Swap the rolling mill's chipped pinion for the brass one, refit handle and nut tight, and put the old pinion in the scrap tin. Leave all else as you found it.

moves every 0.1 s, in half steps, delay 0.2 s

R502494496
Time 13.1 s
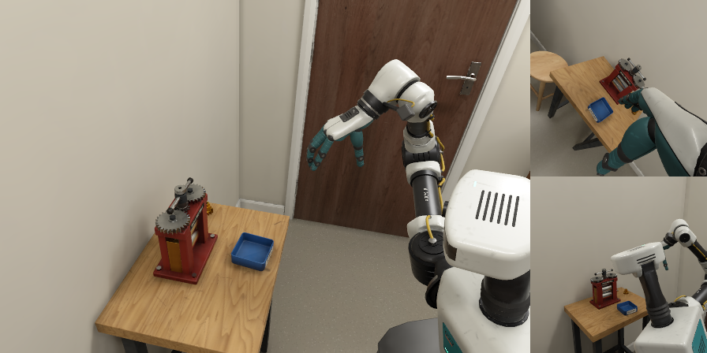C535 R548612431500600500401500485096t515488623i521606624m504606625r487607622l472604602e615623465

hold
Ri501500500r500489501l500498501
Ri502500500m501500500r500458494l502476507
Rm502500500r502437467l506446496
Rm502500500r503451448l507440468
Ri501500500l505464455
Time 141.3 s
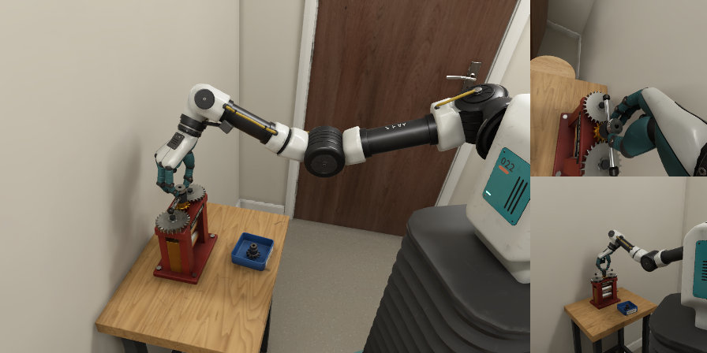C535 R453633431501600500420501439020t515530624i524565625m506563624r490540562l479540557e543609434

R502496496501608502500t502519494m499492497r500500497l500500498
R500496497500614500500t503520494i498489497l500500498
R500494497502616499500t503519494i498490497r500501497l500500498
R499496498502614499500t503517495i498491498m500494498l500501498
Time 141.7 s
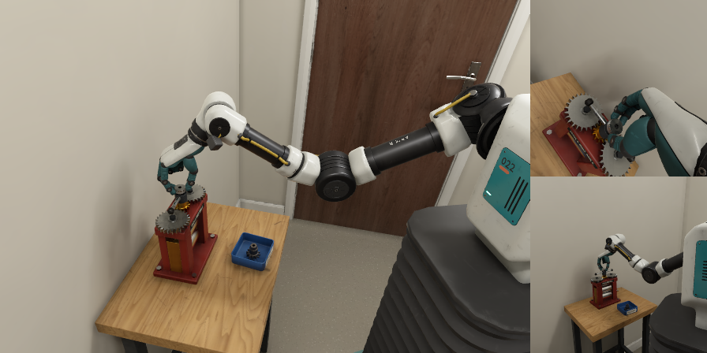C535 R453633431501600499401501513019t514529624i525564625m505563624r490540559l479540554e548620424

R499496498503612500500t503516495i498493498m501495498r500501498l500501498
R500494500503608500500t503515496i498494498m501496499r500501498
R500496500503602500500t504514496i499495498m500497499l500501499
R500494500503576500500t502507498i500498499m500498499
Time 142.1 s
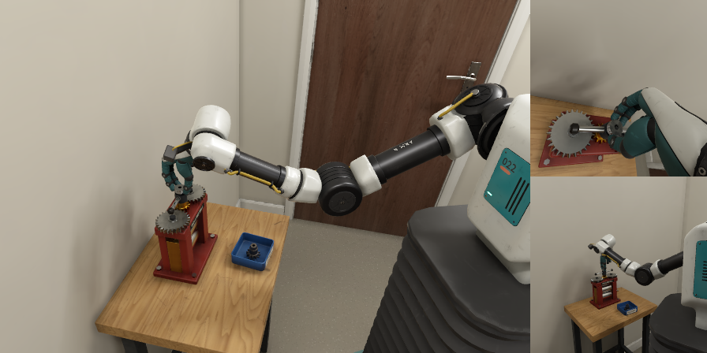C535 R453633431500600499439501579020t513528624i524564625m506563625r490541557l478541552e545615410

R500494500502538499500t501500500i501500500m499500500r500499501l500500501
R502494499502490499500t501499500i500503501m500502500
R502496499499444498500t501497500i500505501m500504500r500500501
R504498499499412498500t502496500i500507500m500507500r500500502l500500501
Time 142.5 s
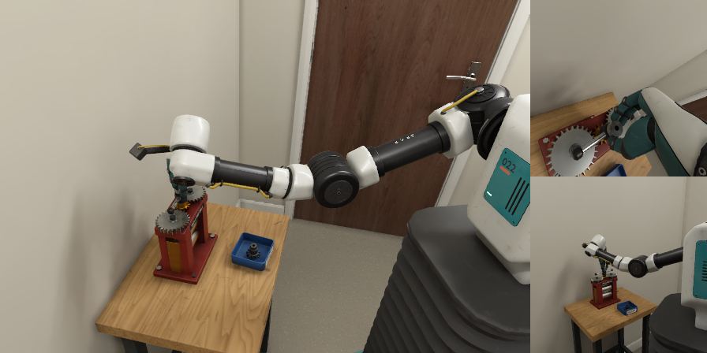C535 R453633431500600500456500590024t513525624i524564625m506563625r490541557l478541552e541608407

R504496499500396500500t502496500i500505500l500500503
R503496498500390500500t501498500r500500504l501498505
R502496499500388500500t501500500m500502500r500500504
R502496499500388500500t500501500l500500502
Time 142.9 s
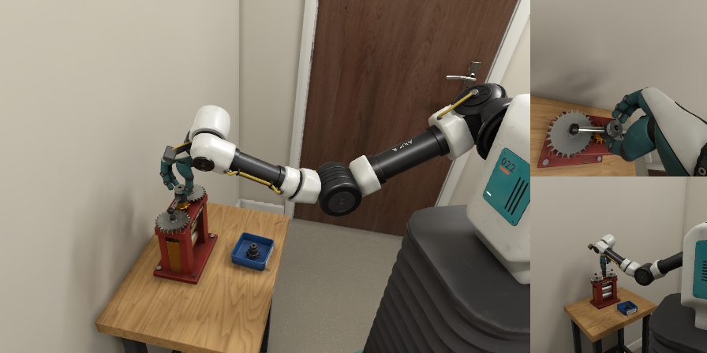C535 R453633431501600500405501532034t515521624i524571626m506570625r490541561l478540557e547619416

R502496499500384500500r500500502l500500502
R503496498497386500500t500505500i500494500m501496501r500500504
R503494498497396500500t500505500
R503494498497402500500t500505500i500494500m500495500r500500502l501500501
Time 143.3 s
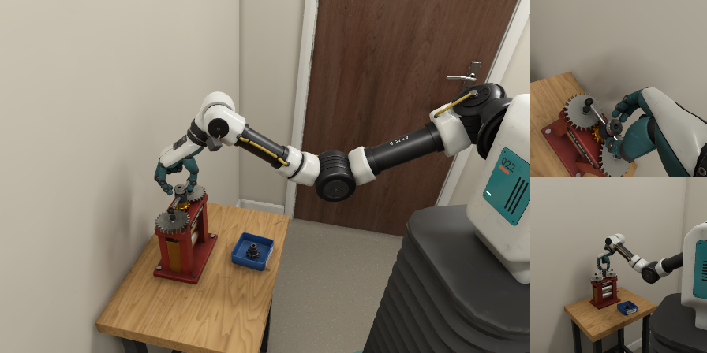C535 R453634431500600501408501461032t515523624i524570626m506570625r490540564l478539559e546616430

R503494498497432500500t500504500m500495500
R503494498497470500500t501507498i499495498m500496498r500500499
Rt502519494i498489496m499492496r500500497l500500498
R504496499500502500500t503527490i498485495m499489495
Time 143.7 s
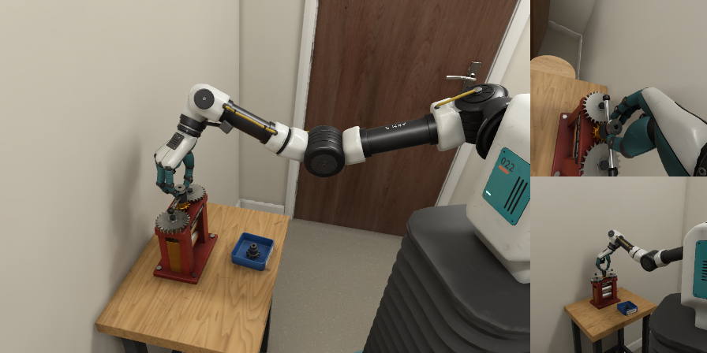C535 R453633431500600500437500423022t515527624i524565626m507564625r490540566l479539560e541605434

R504494499500528500500t502524491i498486496m499490496r500500497l501500497
R503494498501564502500i498485496r500500497
R503494498501588502500t503521493i497486496m500492497l501501498
R502496496500602500500t503513496i498490497m501496499r500500497l500500498
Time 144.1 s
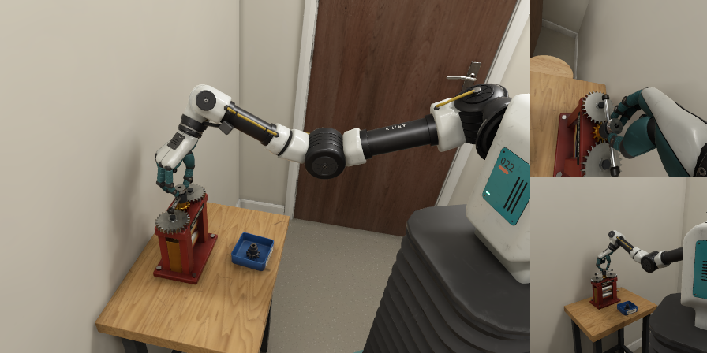C535 R453633431501600500422501438018t514530623i525565626m505562624r490540562l479539556e544611434

R500496497502610499500l500500498
R500496497502614499500t504513497i498491498r500500497l500500498
R500496497503616500500t504512497m500497499l500501498
R500496497503614500500t504512497i498493498m500498499r499501498l500501498
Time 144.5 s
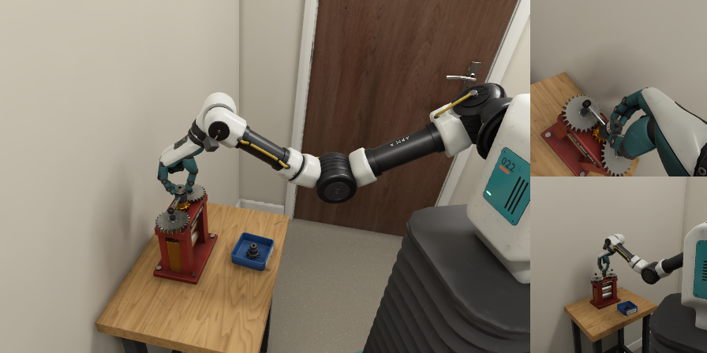C535 R453633431501600499401501510020t514528624i525564625m506562624r491540559l479540554e548620422

R500496497503612500500t503511497i498494498m500499500l500501498
R500496497502604499500t503510498i499495498m500499500r500501499
R500496497502594499500t504510498m500499500r500501499l500501499
R502496499503562500500t505512497
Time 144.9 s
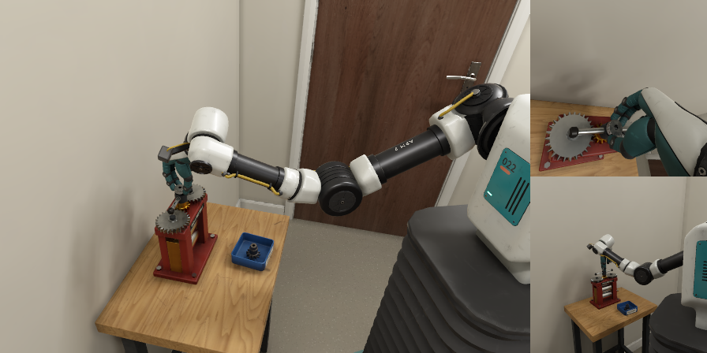C535 R453634431500600499438501578021t513527624i524563625m506562625r490541557l479541552e544613409

R502494499t505513497r500501499
Rr500501499
Rt506514496i499494498m500498499
hold
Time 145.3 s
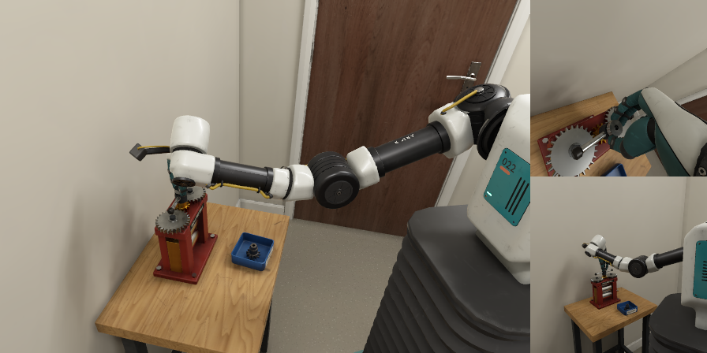C535 R453633431500600501461500592020t513527624i524563625m506562625r490542556l478542551e541607407

R502496499500500500500t506513497
hold
hold
hold
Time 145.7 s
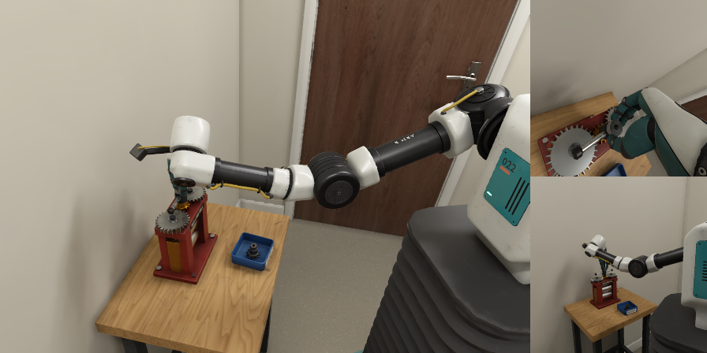C535 R454634431500600501461499592020t514528624i524563625m506562624r490543556l478542551e541607407

Rt503509498i499496499m500499500
R497496500500492500500t501502500i500499500m500499500
R497496500499460498500t500498500i500502500m500502500
R499496498499426498500t501497500i500504500m500504500
R502498499500404500500t501496500i500507500m500507500r500500501l500500501
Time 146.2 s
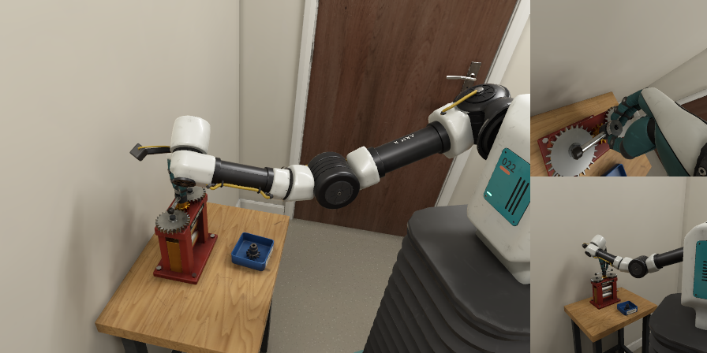C535 R453633431500600500451500587023t513525624i524564625m506563625r490543556l478542551e542609408

R504496499500392500500t501496500m500506500r500500503l500498504
R504496499500386500500m500504500r500499503l500499503
R504496499500384500500t501500500r500498506l501498505
R502496499500384500500r500499504l500500503
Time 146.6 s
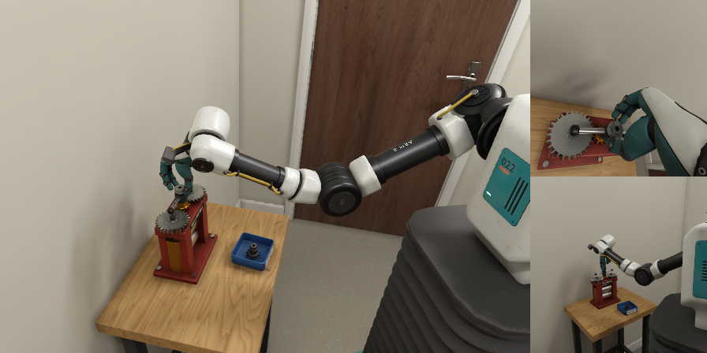C535 R453633431500600500409500541034t514521624i524570625m506570625r490542558l478540553e548620418

R503496498499386498500t500502500i499499500r500499505l501499505
R503496498497390500500t500506500i499496500m500496500r500500504
R502496499497394500500i500496500
R503494498498414501500t500505500i500496500m500496500r500500501
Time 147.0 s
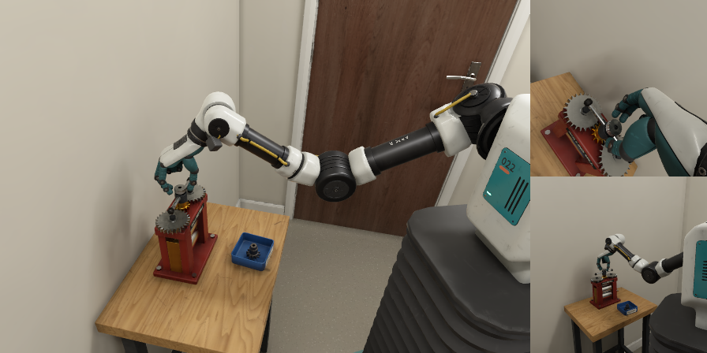C535 R453634431500600501412501453031t515524624i524569625m506570625r490540565l479539559e546615432

R503494498498452501500t500504500i500496500m500496500
Rt501510498i499496499m500497499r500500499l500500499
Rt502524492i499490497m500491497r500500497l500500497
R503496498500516500500t503532487i498485495m500488495
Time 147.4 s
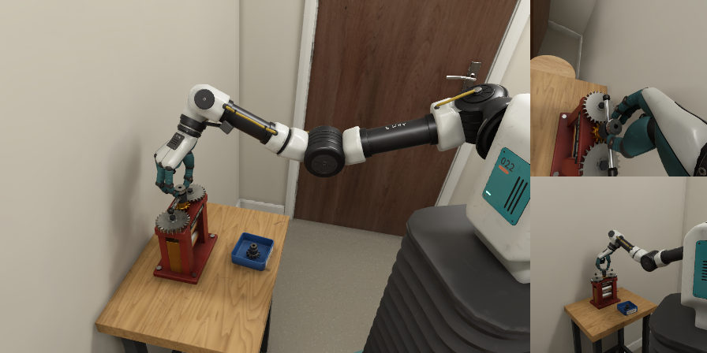C535 R453633431500600500437500423022t515528625i524566625m506564625r490540566l479539560e541605434

R503496498500550500500t503526489i498486495m500490495r500500497l501500497
R502496496500580500500t503519494i498488497m500493498r500500497l501501497
R502496496500598500500
R502496496500608500500r500500497l500500498
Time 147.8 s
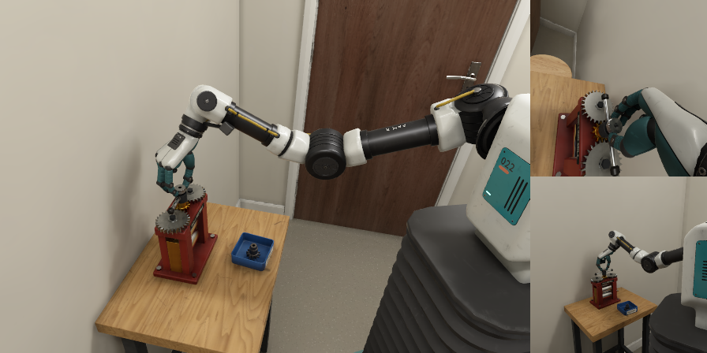C535 R453634431500600500421500439018t514531624i524566625m506562624r491540562l479539556e545613433

R502496496500614500500t504518494i498490497m500494498l500500498
R500496497500614500500t504515496i499492498m500496499r499501497l500500498
R500496497501616502500t504513496i499494498m500498499l500501498
R499496496503614500500t503512497m500499499
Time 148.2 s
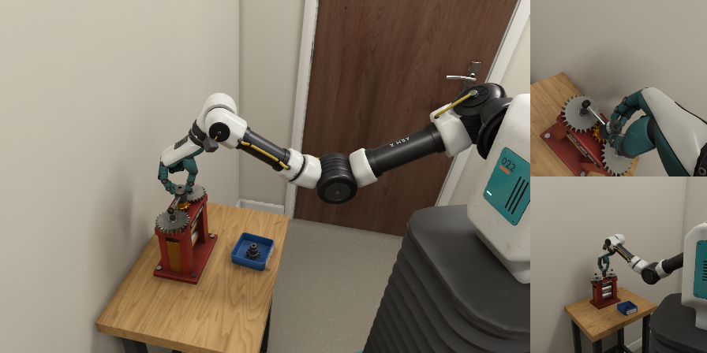C535 R453634431500600499401501512019t514529624i524565625m506562624r491540559l479540553e548620420

R499496496502610499500t503512497i499495498r500501499l500501499
R498496497502604499500i499496499
R499494498503576500500t502506499i500498500m500499500
R500494500503536500500t501500500i500501500m500499500r500499500
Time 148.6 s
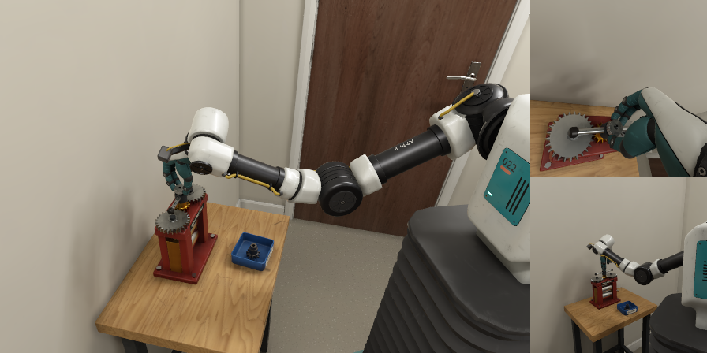C535 R453634431500600499439501579020t513528624i524564625m506562624r490542557l478541552e543611409

R500496500501486502500t502498500i500503500m500502500
R500496500500440500500t502497500i500505500m500504500
R502496499500412500500t503496499i500505500m500507500r500499502l500499502
R504494499500398500500t502497500m500506501r500499506l500499503
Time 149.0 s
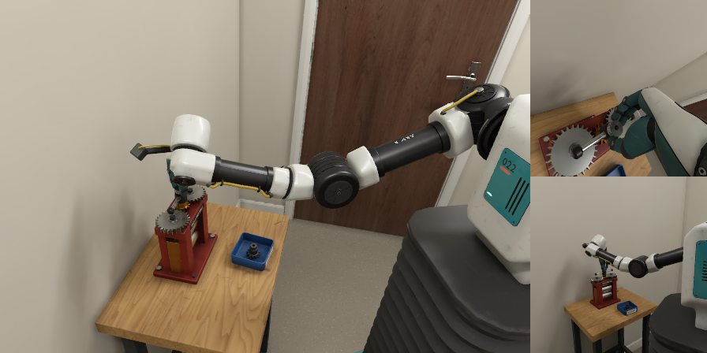C535 R453634431500600500450500586026t513524625i524566625m506564624r490541557l478541552e543612409

R504496499501390502500i500502500
R503496498501386502500t501500500l501499505
R502496499500386500500t500501500r500500502
R502496499500386500500i500501500r500500502l501499504
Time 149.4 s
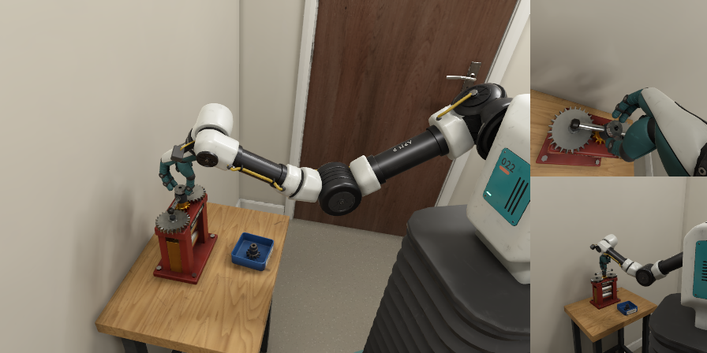C535 R453634431500600500404500529034t515521624i524570625m506571625r490540562l478540555e548620420

R502496499498388501500t500505500i500496500m500495500r500500503l500500502
R503496498497394500500t500505500i500496500
R503494498499402498500t500505500i500496500m500495500
R503494498498438501500t500504500i500496500m500496500
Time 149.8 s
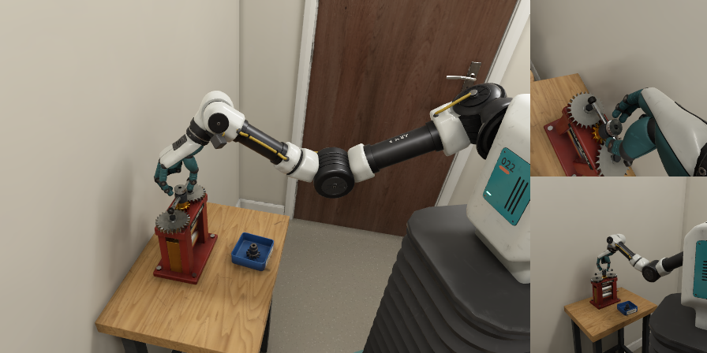C535 R453634431500600501413500451029t515524624i524569625m506568625r490540565l479539559e545613433

R503494498498476501500t500501500i499500500m500499500
Rt501514496i499495499m500495498r500501498l500500499
R504496499500506500500t502526490i498488496m499489495r500500497l501500497
R503496498500536500500t503528489i499486495m499487494r500500497
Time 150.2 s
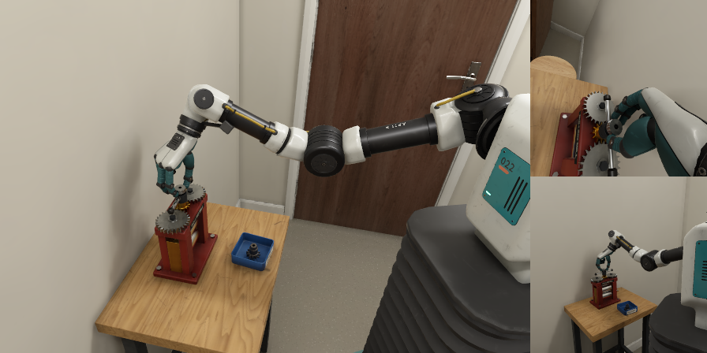C535 R453633431500600500437500422023t515527625i523567625m506564625r490540566l479539559e541605434

R503496498500570500500t502525491m500488495r500500497l501501497
R503496498500592500500t502518494i499489497m500491497r500500497
R500496497500604500500t502520493r500500497l500500498
R500496497500610500500r500500497l500500498
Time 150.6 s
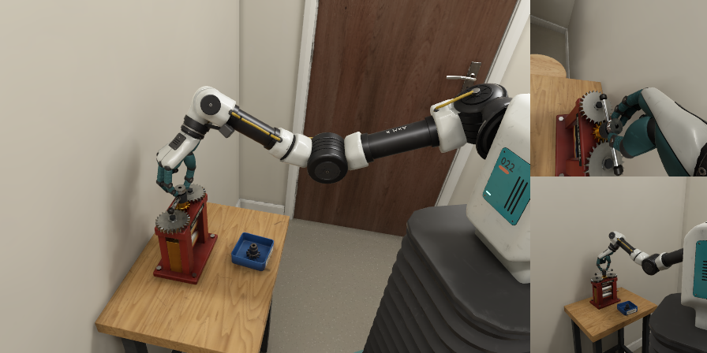C535 R453634431500600500415500448019t515530624i524565625m506563624r490540562l479540556e546616432

R500496497500614500500t502520494i498491498l500500498
R500496497502616499500t502518495i498492498m500493497r500501497l500501498
R500496497502614499500t502516495i498493498m500494497l500501498
R500496497503612500500t503515496i499494498m500495498
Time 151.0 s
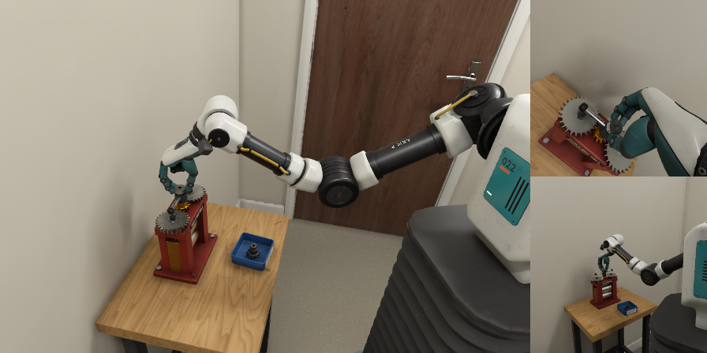C535 R453634431500600499406501533020t514528624i524564625m506562625r490540558l479540553e548620418

R499496498503606500500t503514497i499495499m500496499r499501499l500501499
R500496500502590499500l500501499
R502496499502552499500t505515496i499496499r500502499
Rt505514497i500497499m500497499
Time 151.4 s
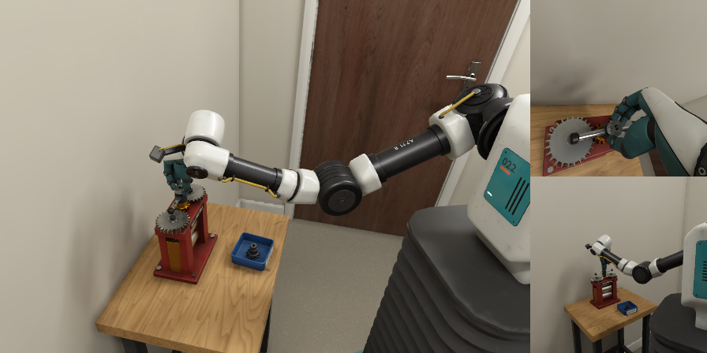C535 R453634431500600499448500585021t513527624i523564625m506562625r490541557l478541551e542609408

Rt505512497
R500496500i500497499
Rt505511497i499498499
R502496499500500500500m500498499
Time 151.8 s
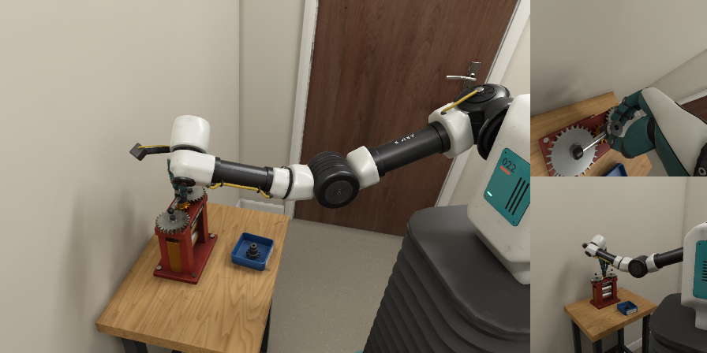C535 R453634431500600500461500592021t513527624i524564625m506562625r490543556l478542551e541607407

hold
hold
hold
hold
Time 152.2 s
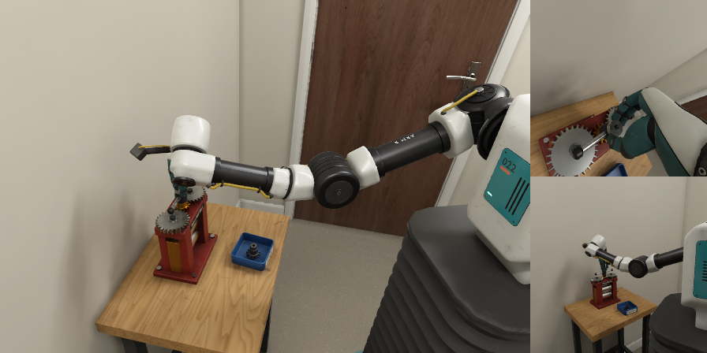C535 R453634431500600500461500592021t514527624i523565625m506563625r490543556l478542551e541607407

Rt502506499i500498500m500499500
R500496500502492499500t499500500i500499500m500499500
R500496500502460499500t500498500i500502500m500502500
R500496500500426497500t501496500i500505500m500505500
R503496500499404498500t501496500m500505500
R504496499500394500500
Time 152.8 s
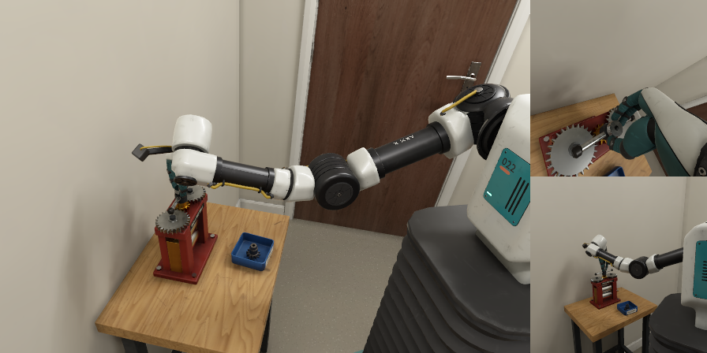C535 R453634431500600500438500579027t514524624i523567625m506565625r490543556l478542551e544613409

R503496498500386500500t500499500m500504500r500499502l500499501
R503496498500386500500i500501500r500498504l500498504
R503496498498386501500r500499503l500499503
R503498498497384500500t501503500i501500500m500499500r500499506l501499505
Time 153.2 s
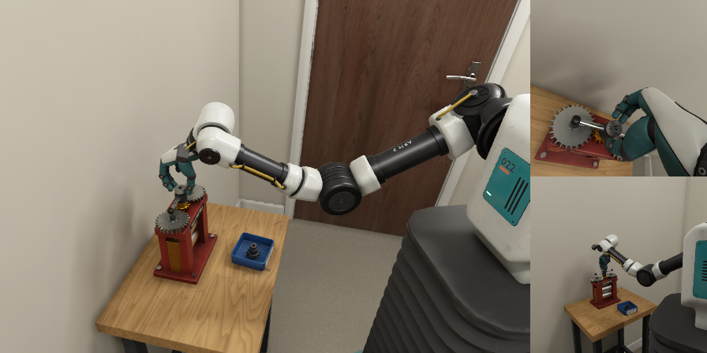C535 R453634431501600501401500512033t514521624i523570625m506570625r490542558l478541552e548620421

R502496499497390500500t501506500i500496500m500495500r500499507l501499506
R502494499497400500500
R503494498497416500500t500505500i500496500m500495500
R505494496498452501500t500502500i500499500m500499500
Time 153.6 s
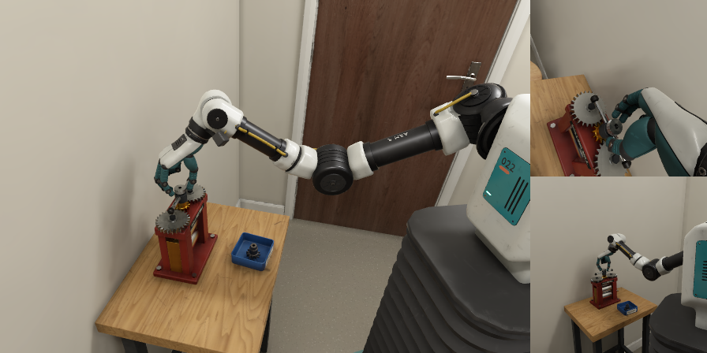C535 R453634431500600501417501445027t515526624i524568625m506568625r491540565l479539559e544611433

R505496496500484500500t501516495i499493498m500494497r500500498l500500498
Rt503529489i498486496m500488495r500500497
R503496498500512500500t503530488i498485495m500487494l501500497
R502496499500546500500t503528489i498484495r500500497
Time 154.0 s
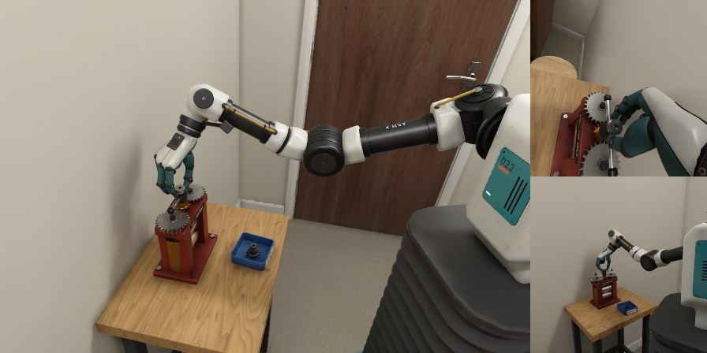C535 R453634431501600500437500423020t515530624i524566625m506564624r491540564l479539558e541605434

R503496498500576500500t503526490i498486495m499488495l501501497
R503496498501598502500t504523491i498487496m499489496r499500497
R502496496501608502500t504521493i498488497m499491497r499500497l500500498
R500496497500614500500t504519493i498490497m500492497l500500498
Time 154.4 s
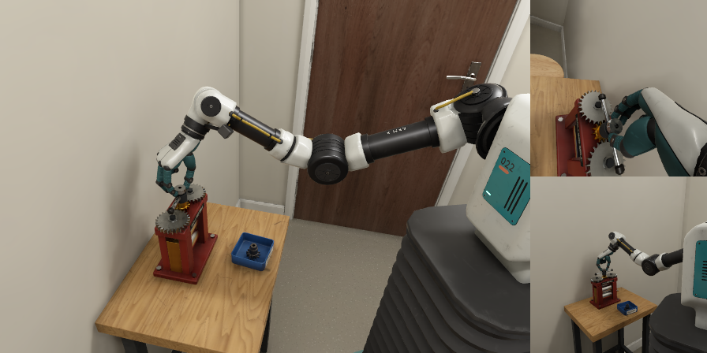C535 R453634431501600500408500460019t514530624i524565625m506563624r490540561l479540555e546616431

R500496497502616499500t504518494m500494497r500501497l500500498
R500496497502614499500t504517495i498492497m500495498l500501498
R500496497503614500500t504516495i498493498m500496499
R499496498503610500500r500501499l500501499
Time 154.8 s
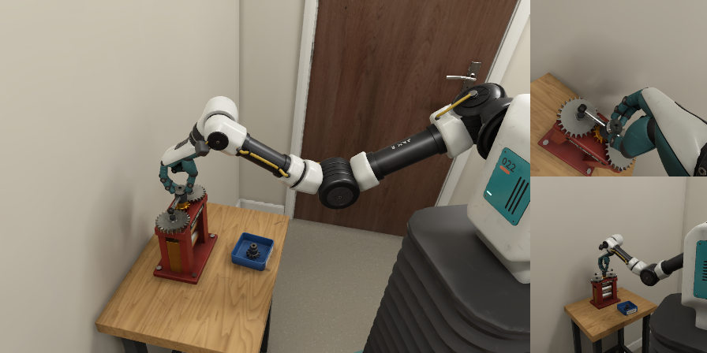C535 R453634431501600499408501540020t514529624i524565625m506563624r490541558l479540552e548620417

R499496498503604500500t504518495l500501499
R499494498503578500500t502509498i500496499m500497499
R500494500502538499500t501500500i501500500m500500499r500499500l500499501
R500496500502490499500t501498500i500503500m500502500l500499501
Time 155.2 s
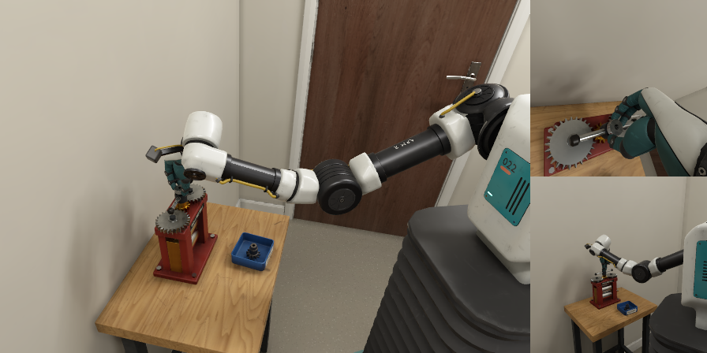C535 R453634431500600499451500587020t514528624i523564625m506563624r490541557l478541551e542609407

R500496500500444500500t501497500i500505500m500504500
R502496499499414498500t502496500i500505501m500506501r500500502l501500502
R504496499502400499500t502496500m500506501r500500504l500500502
R504496499500390500500t501498500i500502500r500499504l501499505
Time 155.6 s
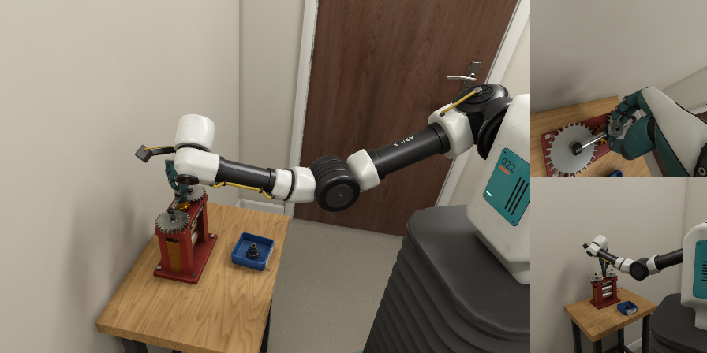C535 R453634431500600500438500578028t514524624i524568625m506566624r490540557l478541552e545615410

R504496499500386500500r500500505
R502494499500386500500t500501500i500501500r500500504l500500503
R500496497498386501500r500501503l500500502
R503496498497386500500t500505500i500496500m500495500r500500503l500499502
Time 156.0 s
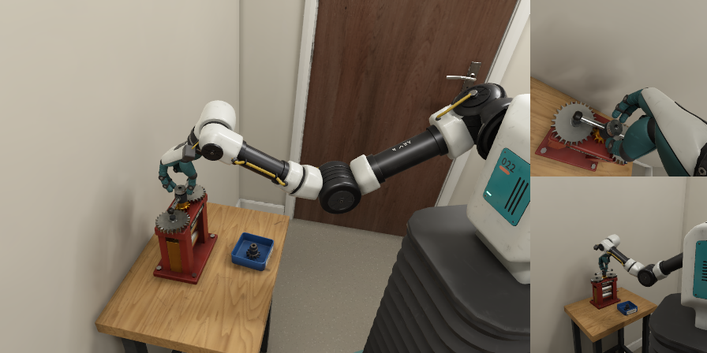C535 R453634431501600501401501512034t515521624i524571625m506571625r490540563l479540557e548620423

R504496499497394500500t500505500i500495500
R502494499497402500500t500505500i500495500m500495500
R503494498498434501500t500504500i500496500m500496500
R503494498498470501500t500501500i500499500m500499500
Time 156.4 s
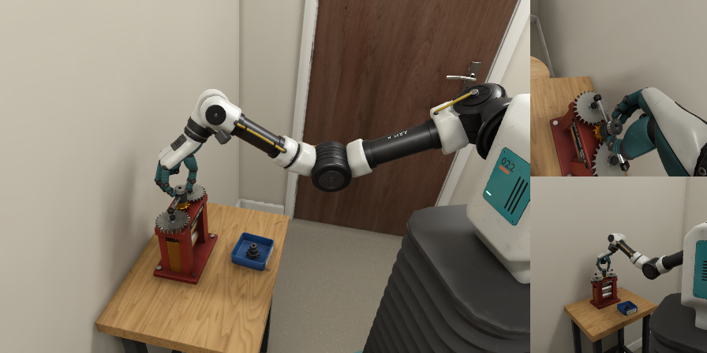C535 R453634431500600501422501438026t515526624i524567625m506566625r490540566l478539559e543609434

R504496499500494500500t501515496i499493498m500494498r500500498l501501499
R504496499500504500500t503526491i498488496m500489495r500500497l501500497
R503496498500528500500t503525491i498487496l501500497
R503496498500562500500t503523492i498486496m500489496r500500497
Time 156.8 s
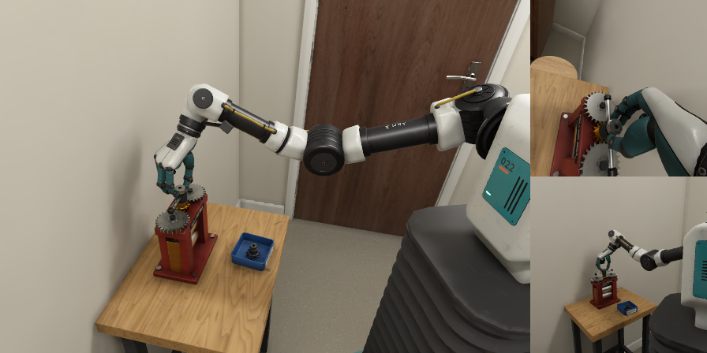C535 R453634431500600500436500423019t515530624i524566625m506563625r490540565l479539558e541605434

R503496498500588500500t503521493i498487496m500491496r500500497l501500497
R502496496500604500500t503518494i498488497m500492497r500500497
R502496496502612499500t503516495i499491497m500493497r500500497l500500498
R502496496502614499500t503514496i499492498m499495498r499500497l500500498
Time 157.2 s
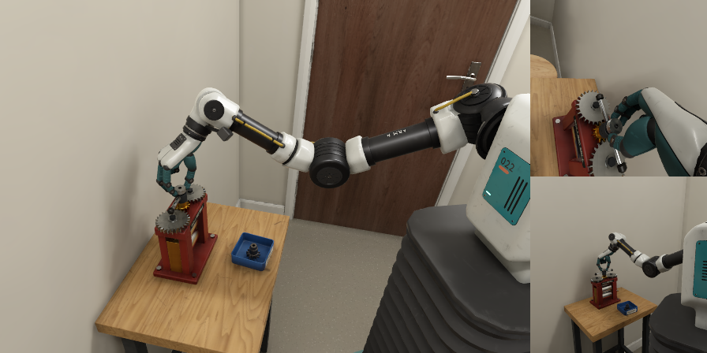C535 R453634431500600500405500470019t514530624i524565625m506562624r491540561l480539555e547618430

R500496497503614500500t503513496i499493498l500501498
R500496497503614500500t503512497m500496499r500501498
R500496497503612500500t503512497i499494498m500497499l500501499
R500496497503608500500l500501499
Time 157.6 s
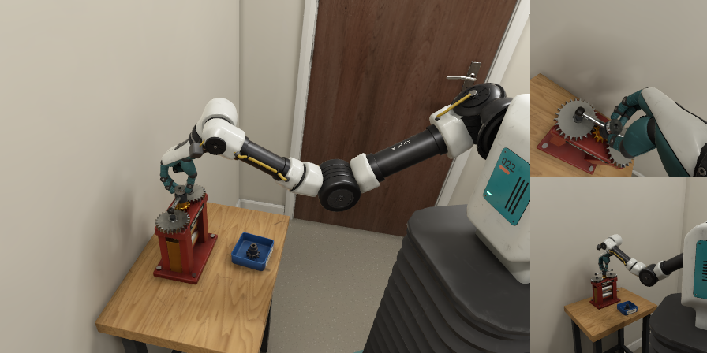C535 R453634431501600499408501539020t514528624i524564625m506562624r490540558l479540552e547619415

R499496498503596500500i499495499r499501499
R499494498503562500500t504513497l500501499
hold
Rt505514497r500502499
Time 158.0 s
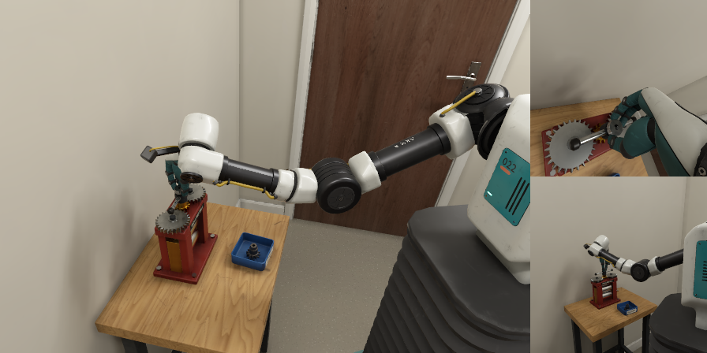C535 R453634431500600500457500590020t513527624i524563625m506562625r490541557l479541551e541607407

hold
Rt506513497i499496499m500498499
R502496499500500500500
hold
